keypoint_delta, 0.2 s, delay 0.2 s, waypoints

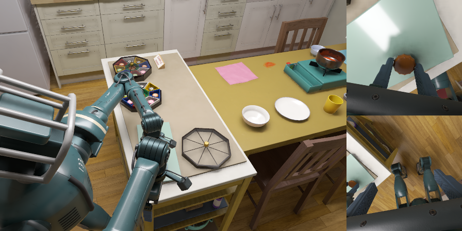R -20 684 368, 0 100 0, -18 0 -98, 110. L -42 888 652, 0 100 0, -55 0 -83, 41. Base. Camera 937, 4 70 72, 100 -5 0

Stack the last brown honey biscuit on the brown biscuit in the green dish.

R500500500 L500477502502499503497499496 B500500500
